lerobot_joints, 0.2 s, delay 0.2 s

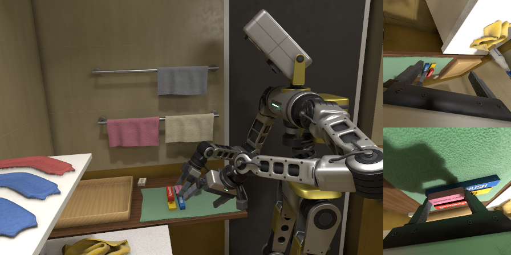R joints 16 12 -33 102 4 -77 26, 495 -89 38, 57 10 -82, -17 99 0, 78. L joints 8 79 -29 132 50 -39 -16, 409 239 154, 61 -38 -70, 79 41 46, 110. Torso joints 487. Base. Camera 438 1022 571, 0 -97 -23, -100 1 -3
{"right_j1.pos": 16.5, "right_j2.pos": 11.6, "right_j3.pos": -33.3, "right_j4.pos": 101.9, "right_j5.pos": 4.0, "right_j6.pos": -77.1, "right_j7.pos": 26.2, "right_grip.pos": 71, "left_j1.pos": 7.5, "left_j2.pos": 79.1, "left_j3.pos": -29.0, "left_j4.pos": 132.1, "left_j5.pos": 50.2, "left_j6.pos": -38.9, "left_j7.pos": -15.8, "left_grip.pos": 100, "t1.pos": 486.8, "forward.pos": 0.0, "left.pos": 0.0, "turn_left.pos": 0.0}

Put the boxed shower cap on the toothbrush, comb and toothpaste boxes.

{"right_j1.pos": 16.7, "right_j2.pos": 11.4, "right_j3.pos": -33.3, "right_j4.pos": 101.6, "right_j5.pos": 4.2, "right_j6.pos": -77.5, "right_j7.pos": 26.1, "right_grip.pos": 84, "left_j1.pos": 7.6, "left_j2.pos": 79.1, "left_j3.pos": -28.9, "left_j4.pos": 132.1, "left_j5.pos": 50.2, "left_j6.pos": -38.9, "left_j7.pos": -15.8, "left_grip.pos": 100, "t1.pos": 486.8, "forward.pos": 0.0, "left.pos": 0.0, "turn_left.pos": 0.0}
